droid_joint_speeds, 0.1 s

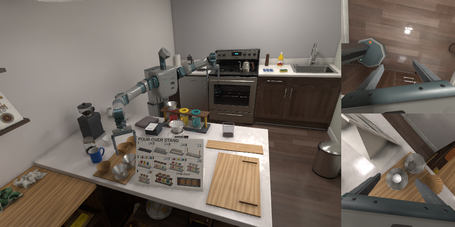R joints 94 72 -87 44 -93 76 -4, 594 -864 132, 30 -15 -94, -42 -91 1, 124. L joints 120 76 -92 128 113 -106 7, 401 400 248, 0 0 -100, 75 66 0, 104. Torso joints 730. Base. Camera 1628 -1341 923, -67 59 -45, 69 72 -10

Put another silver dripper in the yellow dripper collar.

[-0.18, -0.03, -0.07, -0.06, 0.15, -0.21, -0.04, 0.03, 0.00, 0.00, 0.00, 0.00, 0.00, 0.00, 0.00, 0.18, 0.000, 0.000, 0.000, 0.00]
